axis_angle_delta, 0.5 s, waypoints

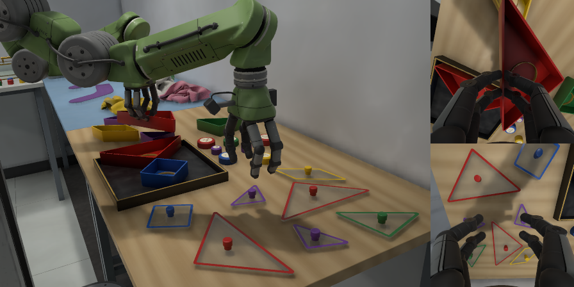R 410 -454 135, 0 0 -100, 0 100 0, 64, tips 18 -40 147, 18 40 147, -18 40 147, -18 -40 147. L 343 61 107, 0 1 -100, 89 46 0, 0, tips 18 6 147, 18 -6 146, -18 -5 145, -18 7 146. Base. Camera 57 -1049 444, 39 84 -36, 90 -44 -5

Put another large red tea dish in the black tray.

right position: 0.0 0.0 0.0; rotation: -0.52 -0.84 0.14 0.1; gripper: 6.5; thumb: 0.0 0.0 0.0; index: 0.0 0.0 0.0; middle: 0.0 0.0 0.0; ring: 0.0 0.0 0.0
left position: -13.3 -16.0 -0.2; rotation: -0.01 0.01 -1.00 24.5; thumb: 0.0 -2.6 -1.6; index: 0.0 3.4 -2.3; middle: 0.0 3.2 -2.1; ring: 0.0 -3.3 -2.2
base: 0.0 0.0 0.0
